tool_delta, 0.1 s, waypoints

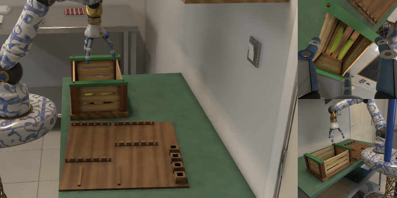R -224 679 1863, 0 100 1, -98 1 -18, 142, tips 0 -80 147, 71 41 147, -71 40 147. Base. Camera 956, 1 43 90, 100 -2 0

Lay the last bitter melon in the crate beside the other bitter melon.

R520509476500501501500t500498500i500500500m500500500 B500500500
